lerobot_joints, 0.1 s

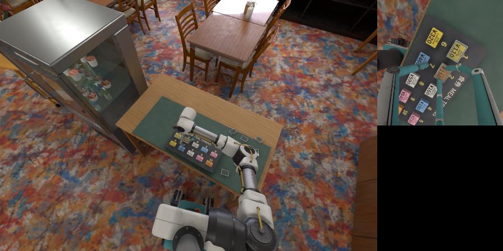R joints 62 5 -79 89 66 -96 97, 496 137 61, -9 4 -99, 95 -29 -10, 47, tips 0 -42 199, 21 11 198, -22 11 197. Torso joints 421. Base. Camera 44 8 1129, 47 11 -87, 23 -97 0
{"j1.pos": 61.5, "j2.pos": 4.8, "j3.pos": -78.6, "j4.pos": 88.8, "j5.pos": 66.3, "j6.pos": -96.1, "j7.pos": 96.8, "grip.pos": 27, "thumb_x.pos": 0.0, "thumb_y.pos": -42.3, "thumb_z.pos": 199.5, "index_x.pos": 20.5, "index_y.pos": 10.9, "index_z.pos": 197.7, "middle_x.pos": -22.3, "middle_y.pos": 10.6, "middle_z.pos": 197.4, "t1.pos": 421.0, "forward.pos": 0.0, "left.pos": 0.0, "turn_left.pos": 0.0}

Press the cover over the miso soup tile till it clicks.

{"j1.pos": 61.0, "j2.pos": 4.6, "j3.pos": -78.7, "j4.pos": 87.7, "j5.pos": 66.8, "j6.pos": -95.6, "j7.pos": 96.1, "grip.pos": 27, "thumb_x.pos": 0.0, "thumb_y.pos": -42.3, "thumb_z.pos": 199.4, "index_x.pos": 18.6, "index_y.pos": 12.9, "index_z.pos": 199.7, "middle_x.pos": -21.5, "middle_y.pos": 12.6, "middle_z.pos": 199.6, "t1.pos": 420.3, "forward.pos": 0.0, "left.pos": 0.2, "turn_left.pos": 0.0}
